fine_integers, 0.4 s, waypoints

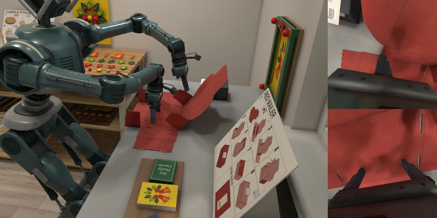R 444 85 795, 1 0 -100, 0 -100 0, 104. L 565 223 878, 28 0 -96, 1 -100 0, 0. Base. Camera 667 -1046 1408, -14 88 -45, 99 17 2
44363,8459,79480,-31409,-73,-177,10414,56505,22308,87802,-31087,-195,-4486,0,0,0,0

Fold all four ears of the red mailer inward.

44464,8437,78205,-31372,-69,-202,10403,52081,22402,86126,-31046,-200,-5072,0,-14,-7,-2
